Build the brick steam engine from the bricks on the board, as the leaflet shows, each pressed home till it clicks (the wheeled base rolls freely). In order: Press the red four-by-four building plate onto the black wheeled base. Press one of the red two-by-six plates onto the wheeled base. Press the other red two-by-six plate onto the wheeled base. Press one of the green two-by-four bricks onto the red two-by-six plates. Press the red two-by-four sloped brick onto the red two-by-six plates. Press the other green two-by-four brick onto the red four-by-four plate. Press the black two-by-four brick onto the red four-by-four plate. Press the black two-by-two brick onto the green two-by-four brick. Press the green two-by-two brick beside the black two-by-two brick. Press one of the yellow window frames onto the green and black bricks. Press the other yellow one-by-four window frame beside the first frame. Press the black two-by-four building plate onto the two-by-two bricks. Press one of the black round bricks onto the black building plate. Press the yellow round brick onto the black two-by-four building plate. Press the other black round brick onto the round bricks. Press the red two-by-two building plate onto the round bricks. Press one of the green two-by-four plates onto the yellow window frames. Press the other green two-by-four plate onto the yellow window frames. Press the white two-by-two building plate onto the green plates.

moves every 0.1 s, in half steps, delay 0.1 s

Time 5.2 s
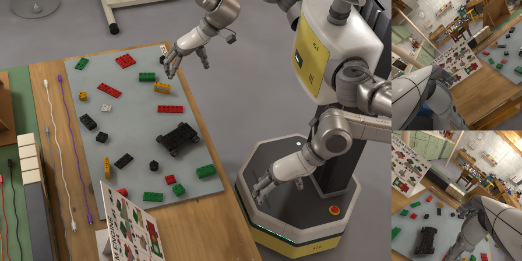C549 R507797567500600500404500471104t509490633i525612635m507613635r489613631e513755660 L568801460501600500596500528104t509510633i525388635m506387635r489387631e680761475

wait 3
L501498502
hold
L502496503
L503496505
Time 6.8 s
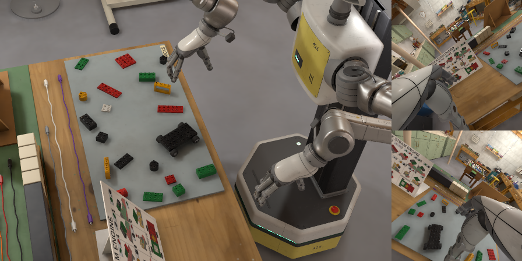C549 R511800566514599493405511472104t509490633i525612635m507613635r489613631e512757662 L569801460500600500596500529104t509510633i525388635m506387635r489387631e681762475

R543516496475512454500e492522531
R549510495471516447500e492524536
R554500491467522438500e493526540
R554486491465528427500e493530548
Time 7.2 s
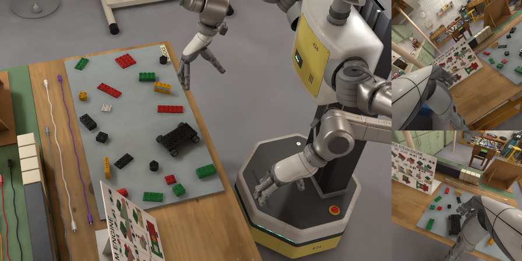C549 R521802564541587474410536477104t509490633i525612635m506613635r489613631e511760668 L569801460500600500596500529104t509510633i525388635m506387635r489387631e681762475

R543468489462536420500e494534554
R527452490462544412500e496538557
R505438490463552405500e499540560
R476426492464560397500e502540565
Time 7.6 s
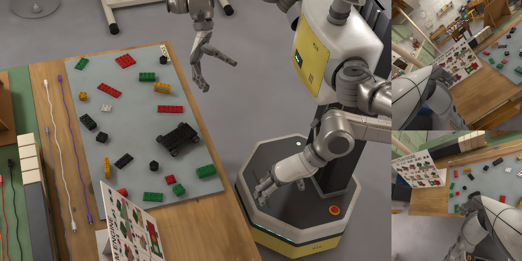C549 R530793559568541440439578484104t509490633i525612635m506613635r489613631e510766679 L569801460500600500596500529104t509510633i525388635m506387635r489387631e681762475

R438422500466568389500e505544566
R396428512468574385500e508546568
R358444527471580381500e513542568
R326470548473586377500e518538572
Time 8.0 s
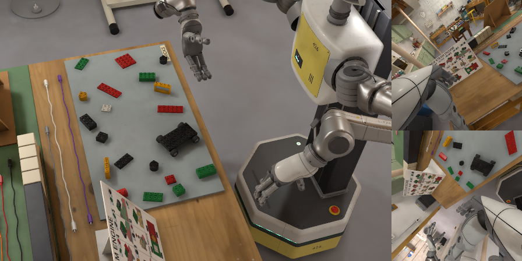C549 R508773559524472407515596475104t509490633i525612635m506613635r489613631e512775696 L569801460500600500596500529104t509510633i525388635m506387635r489387631e681762475

R303504575476588375500e521538570
R291542604478590374500e525536567
R296578630478592374500e527532564
R315604653477594377500
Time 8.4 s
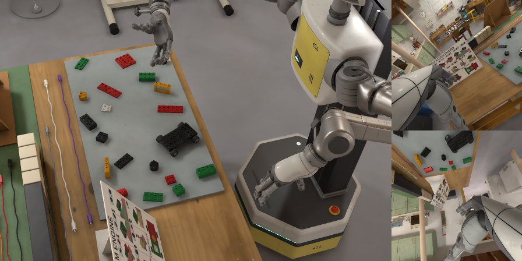C549 R467778575447473420557558442104t509490633i525612635m506613635r489613631e516779706 L569801460500600500596500529104t509510633i525388635m506387635r489387631e681762475

R345622669478594381500
R378630676476592385500
R413626675472588390500e528514544
R448620670470586398500e529512541
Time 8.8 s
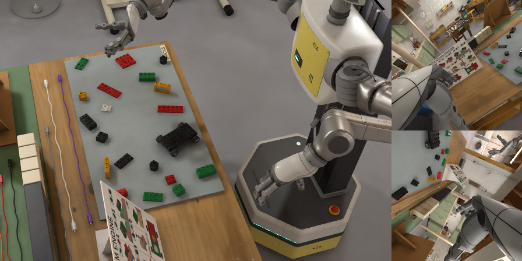C549 R434806612410532472530501405104t509490633i525612635m506613635r489613631e522782719 L569801460500600500596500529104t509510633i525388635m506387635r489387631e681762475

R479610656471582404500e527502535
R500594640472578413500e523500528
R519580618473572422500
R531568599477564431500
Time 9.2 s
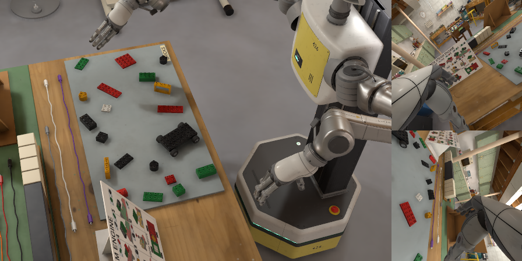C549 R431831645444583503466480408104t509490633i525612635m506613635r489613631e529784727 L569801460500600500596500529104t509510633i525388635m506387635r489387631e681762475

R536556582480556439500
R538542566482548450500
R535532551487540458500
R531524537490532466500
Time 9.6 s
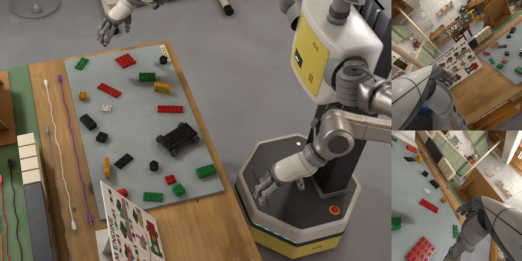C549 R440843661484599503428491432104t509490633i525612635m506613635r489613631e533783732 L569801460500600500596500529104t509510633i525388635m506387635r489387631e681762475

R522516524492522477500
R516508514496512486500
R509502506
R504498502
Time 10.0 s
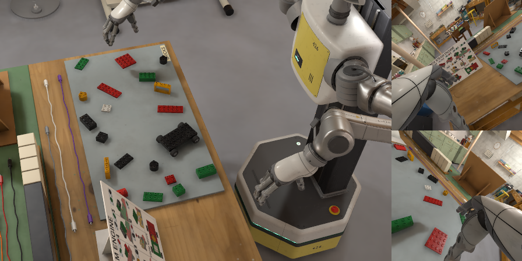C549 R445847665500600500418500443104t509490633i525612635m506613635r489613631e535782733 L569801460500600500596500529104t509510633i525388635m506387635r489387631e681762475

R501498502
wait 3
L503498501
R503496501
R504496500500502500500
hold
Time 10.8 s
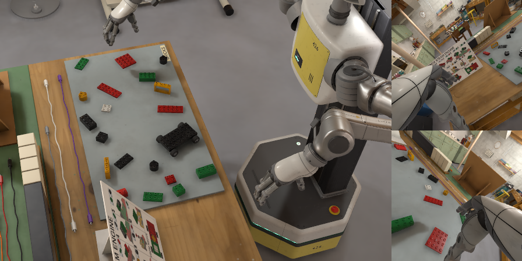C549 R445846665500600500418500443104t509490633i525612635m506613635r489613631e535782733 L569801460500600500596500529104t509510633i525388635m506387635r489387631e681762475

R501498502500500500500
hold
hold
Ri498500500m499486500r500495501
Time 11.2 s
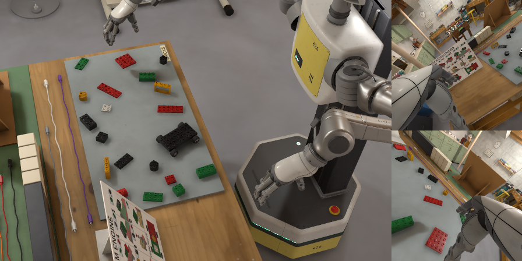C549 R445846665500600500418500443104t509490633i525612635m506613635r489613631e535782733 L569801460500600500596500529104t509510633i525388635m506387635r489387631e681762475

Ri495500500m498458489r499471498
Ri493500500m500441463r499437474
Ri494500499m501454449r500440447
Rm502480460r506468450
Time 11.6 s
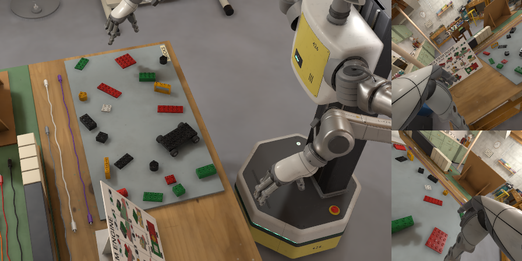C549 R445846665500600500418500443078t509490633i519612635m505557609r484559616e535782733 L569801460500600500596500529104t509510633i525388635m506387635r489387631e681762475

Rm501496482
Rr500498491
Rm500500499r500500494
R503506501t501505501i499500500
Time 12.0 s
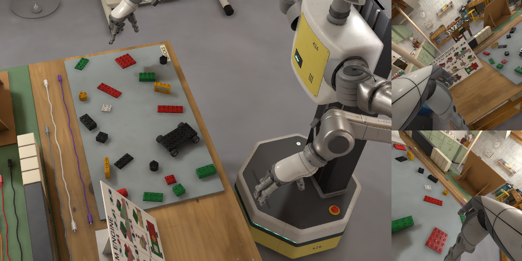C549 R445846665500600500418500443071t509490633i517608636m507547581r490542575e535782733 L569801460500600500596500529104t509510633i525388635m506387635r489387631e681762475

R503524501t501508501i499497500
R503544501t502510501i500494500
R501566502t502510500i501491500
R501578502t501509499i500491499
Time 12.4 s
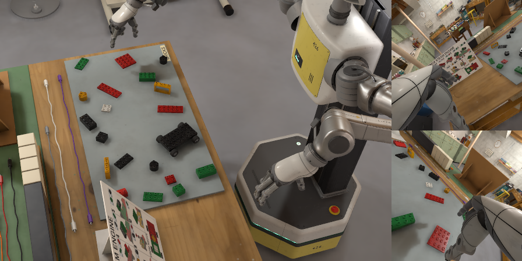C549 R445855666500600500418500443056t511502634i516600636m507547581r489543572e534786733 L569801460500600500596500529104t509510633i525388635m506387635r489387631e681762475

R500576500t502509496i500491496
R501562502t502509493i500491492
R503546501t502509491i500491490
R503528501500500500500t501504495i500496495
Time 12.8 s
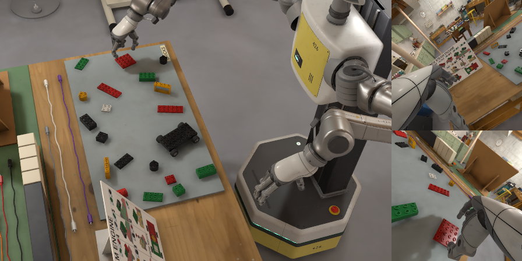C549 R445868666500600500418500443039t513513629i516588630m507547581r489543572e532792732 L569801460500600500596500529104t509510633i525388635m506387635r489387631e681762475

R503512501t501504496i500496496
Rt500504501i500495499m500500499r500500499
Rt500498501i500500499r500501500
Rt500500498i500500499
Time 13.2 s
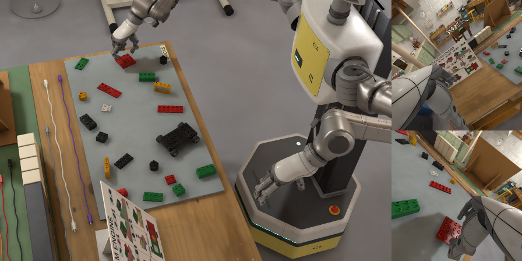C549 R445871666500600500418500443031t514518626i516582625m507547580r489543571e532794732 L569801460500600500596500529104t509510633i525388635m506387635r489387631e681762475

Rt500505499i501494498r500500499
Rt501502498i500500499m500500501r500499500
hold
Ri499504501r500500501
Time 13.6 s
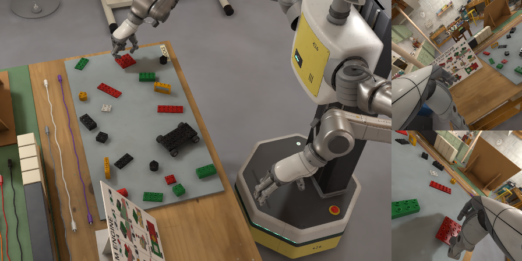C549 R445871666500600500418500443029t514519623i517582623m507547580r489543571e532794732 L569801460500600500596500529104t509510633i525388635m506387635r489387631e681762475

hold
hold
R502508499
R502518499
R501522502
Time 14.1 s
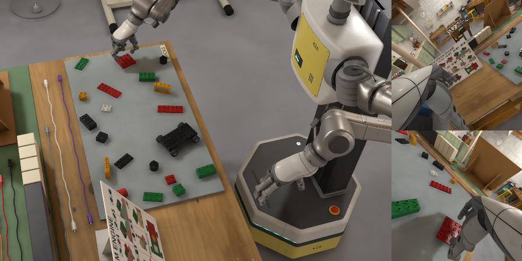C549 R445872665500600500418500443031t514518623i516583624m507547581r489543572e532794732 L569801460500600500596500529104t509510633i525388635m506387635r489387631e681762475

R501518502
R503512501
R503508501
R500506500
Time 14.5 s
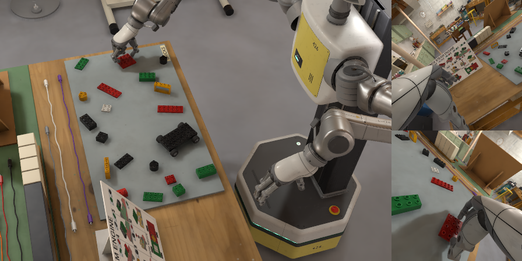C549 R445876666500600500418500443031t514518623i516583624m507547581r489543572e531797731 L569801460500600500596500529104t509510633i525388635m506387635r489387631e681762475

R500508500
hold
hold
Rt500502500i500498500
R503502501t501505500i501495500
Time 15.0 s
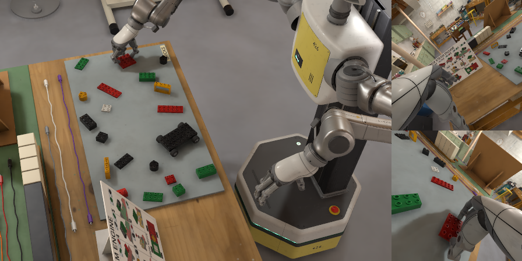C549 R444877665500600500418500443030t514518623i516582624m507547581r489543572e531797731 L569801460500600500596500529104t509510633i525388635m506387635r489387631e681762475

Rt500501500
Ri500499500
Rt500504500i500496499m500500498r500500499
Rt501508499i501494498m500500496r500500497
Rt501509499i501492498r500500497
Rt501508499m500500497r500500497
Rt501509498m500500497r500500497
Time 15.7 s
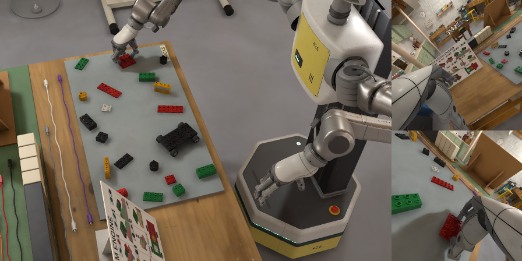C549 R445877665500600500418500443029t514519623i517581623m507547577r489543569e531797731 L569801460500600500596500529104t509510633i525388635m506387635r489387631e681762475

Rt501508498m500500497r500500497
Rt501509498m500500497r500500497
R503498501t500508498m500500497r500500497
R503480501
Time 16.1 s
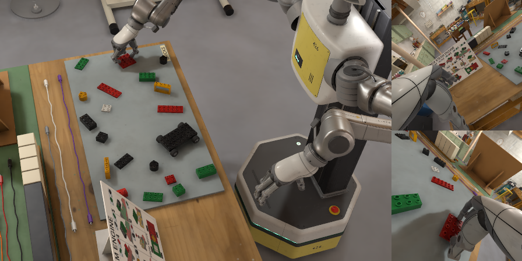C549 R445877665500600500418500443028t515520622i517580623m507547573r490543565e531797731 L569801460500600500596500529104t509510633i525388635m506387635r489387631e681762475

R506456494t500508498i501492498m500500497r500501497
R515434469
R530430440501498502500t500508499m500501497
R541452409t500508499r500501499e485488484
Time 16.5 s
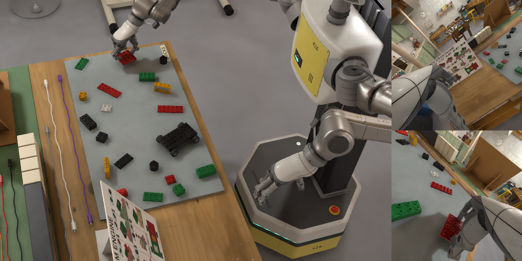C549 R446869663500600500418500443028t515520622i517580623m507547570r489544562e532794732 L569801460500600500596500529104t509510633i525388635m506387635r489387631e681762475

R551480391500498500500e472506471
R554494382499498498500e464520459 Le496500498
R555500379499496498500t500508499r499502499e459526451
R556502380
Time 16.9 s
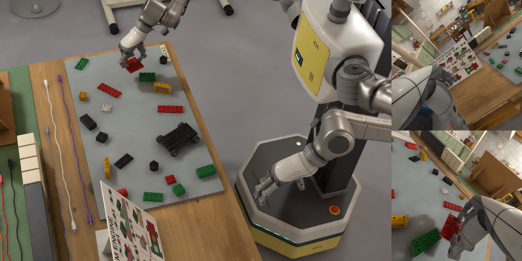C549 R457863638500600500419500442028t515520622i517580623m507548568r489545561e525796724 L569802460500600500596500529104t509510633i525388635m506387635r489387631e681762475

R556494380500496500500
R556498380500496500500
R554498382e456528421
R554500382500496500500e457526411
